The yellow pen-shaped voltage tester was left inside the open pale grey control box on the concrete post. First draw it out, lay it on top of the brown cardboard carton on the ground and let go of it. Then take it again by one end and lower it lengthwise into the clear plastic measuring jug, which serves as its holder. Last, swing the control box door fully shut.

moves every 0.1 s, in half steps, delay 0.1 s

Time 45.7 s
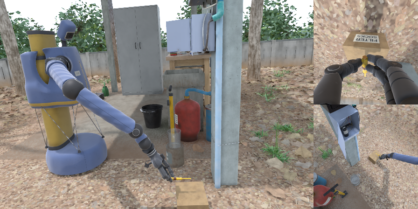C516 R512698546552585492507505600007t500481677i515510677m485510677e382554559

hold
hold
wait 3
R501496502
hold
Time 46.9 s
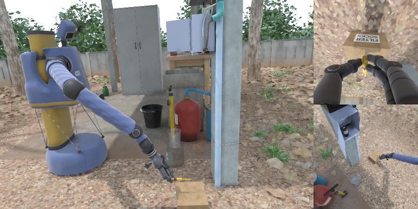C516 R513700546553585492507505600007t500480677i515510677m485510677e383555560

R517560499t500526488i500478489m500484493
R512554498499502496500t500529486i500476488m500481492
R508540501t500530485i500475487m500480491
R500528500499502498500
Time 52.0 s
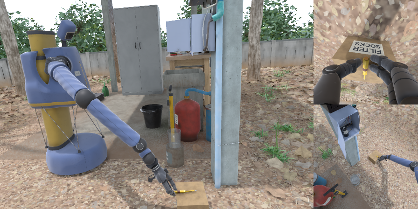C516 R515721544550587497498505600020t500478676i515521678m485521678e392572572

Rt500504500i500496500m500496500
Rt500504500i500496500m500496500
Rt500499500i500499500m500496500
Rt500505498i500497499m500497499
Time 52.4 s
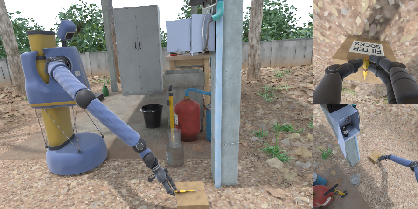C516 R515721544550587497498505600012t500482677i515517678m485517678e392572572

Rt500516493i500488496m500489496
Rt500527487i500480492m500482492
Rt500529485i500478490m500479490
Ri500477489m500479490
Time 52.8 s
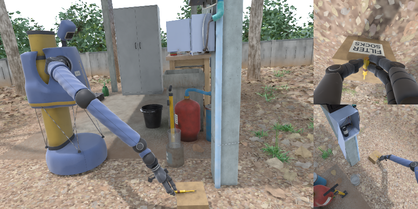C516 R515721544550587497498505600008t500484676i515516678m485515677e392572572

R498482501
R498460501i500477490
R501438507501502502500t500523489i500481492m500483493
R501426520505504503500t500521490i500483493m500485494
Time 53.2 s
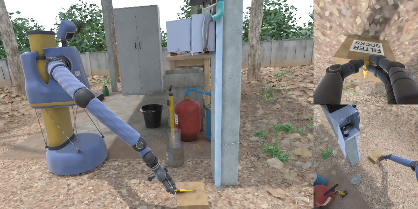C516 R515718544550587496498505600007t500485676i515516677m485514677e391569570

R506422543511508507500
R507426563514514512500t500524488i500481492m500483493e516452498
R511430581515520516500t500526487i500479491m500481492
R510432587517522518500t500528485i500478490m500480491
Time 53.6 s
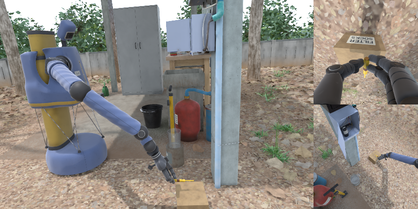C516 R516703552546589499504499600007t500485676i515516677m485514677e390557565

R511434591519522518500
R511434591522520518500
R512432592522520518500e538472526
R511432591521522519500e541476529
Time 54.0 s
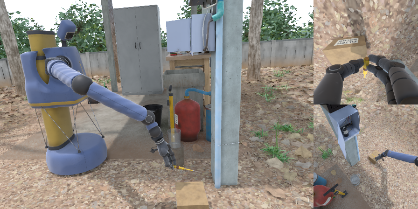C516 R518689571535593505521487597007t500485676i515516677m485514677e393549567

R512432592519522518500e541480529
R512438592519522518500
R512438595521522519500
R510440597522522521500
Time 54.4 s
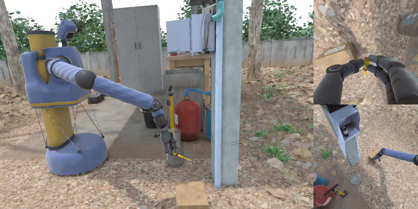C516 R520676590525596513538478590007t500485676i515516677m485514677e400543571

R512444598521522519500
R513446600522524518500
R512450598522524518500e541500539
R510452599522524521500e540500544
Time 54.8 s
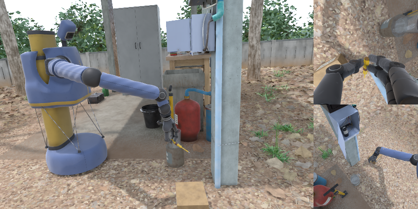C516 R522664611515596525556471578007t500485676i515516677m485514677e406541577

R513454602523524520500e539506543
R511460601523524520500
R511462601522524518500
R510464602522524518500
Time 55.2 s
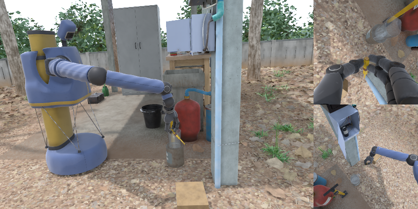C516 R524655632507592538573469561007t500485676i515516677m485514677e413541584

R510468602523524520500
R508470601523524520500
R510472602522524518500
R508476601522524518500e519530531
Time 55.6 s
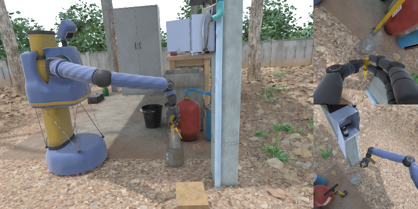C516 R526648654502586552586472542007t500485676i515516677m485514677e418546591

R510476602522524518500
R511476604522524518500
R510478602522524518500
R508476603524524517500
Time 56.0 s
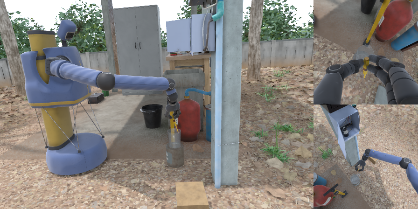C516 R528643676501577564596481522007t500485676i515516677m485514677e421552596

R507476599524524517500
R508478596522524518500e500550523
R508482583520520515500
R503486562515514509500
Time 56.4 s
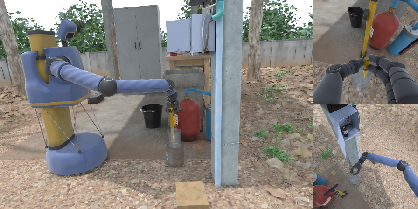C516 R530639698503566575600493502007t500485676i515516677m485514677e422563601

R500492536509510505500
R501494517t500525487i500479491m500482492
R501496507t500520490i500483493m500486494
Rt500519491i500484494m500487495
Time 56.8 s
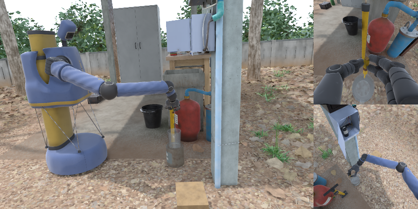C516 R531637707506561579600498494007t500485676i515515677m485514677e421568603

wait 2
R498496501
R498500501
R496520498500502500500
R495544497498502501500
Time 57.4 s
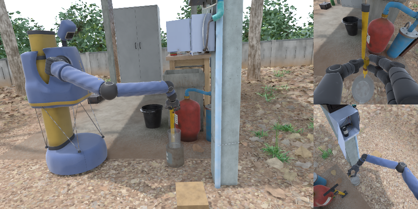C516 R531637707506561579600498494008t500485676i515516677m485514677e421568603

R493566495
R495576497497500500500
R494580499e502528522
R497578500t500521490i500482493m500485494
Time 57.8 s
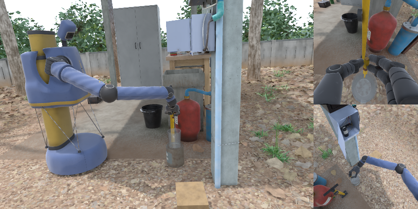C516 R530650706506561579600499493008t500485676i515516677m485514677e421574605

R497578500
R498578501t500520491i500483493m500486494
R500572500t500519491
R499568498
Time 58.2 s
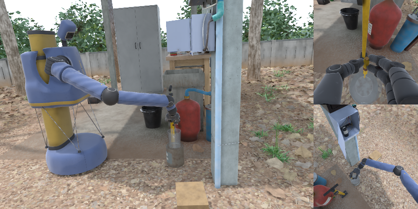C516 R530667706506561579600499494007t500485676i515516677m485514677e421580611

R498550501i500484493
R498536501
R498526501
R498520501
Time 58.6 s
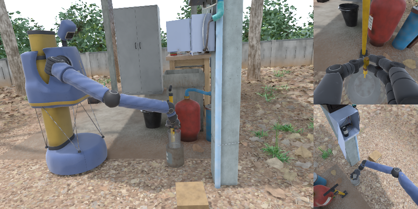C516 R530680706506561579600499493008t500484676i515516677m485514677e422585616

R500510500
R500502500
R498498501
hold
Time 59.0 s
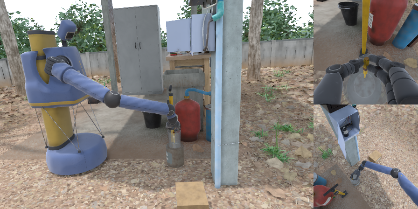C516 R530683706506562578600499493008t500484676i515515677m485514677e422587618

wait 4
R497498500
hold
hold
hold
Rt500486500i500510500m500510500
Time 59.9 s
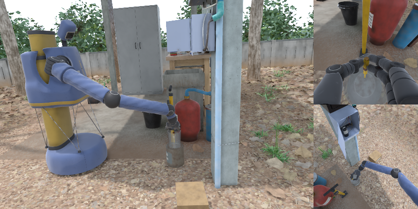C516 R530683706506562578600498493008t500484676i515515677m485514677e422587618

Rt500485499i500511499m500510499
Rt500486498m500510498
Rt500492500i500505500m500505500
Rt500499501i500499501m500499501
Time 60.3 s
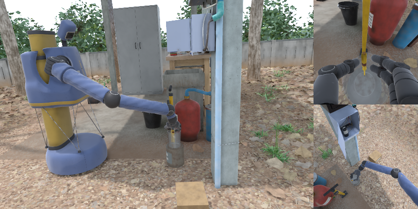C516 R530683706506562578600498493030t500471674i515525676m485523675e422587618

Rt500506503i500497501m500497502
Rt500511503
Rt500513502
Rt500503500
